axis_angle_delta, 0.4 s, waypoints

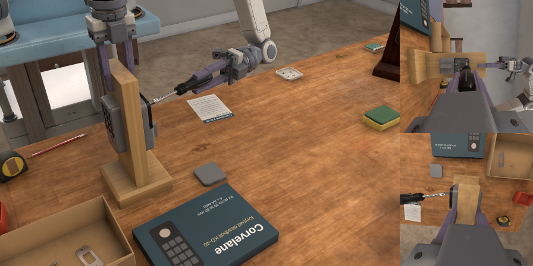R 711 8 285, 1 0 -100, 0 -100 0, 35. L 702 198 223, 23 -97 0, 8 2 100, 29. Camera 1365 -194 649, -69 41 -60, 52 86 -1

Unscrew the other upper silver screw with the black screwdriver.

right position: -0.2 0.1 -0.8; rotation: -0.29 0.90 0.33 0.4; gripper: 2.5
left position: -0.3 -0.1 0.4; rotation: 0.21 -0.98 0.00 67.2; gripper: 1.9
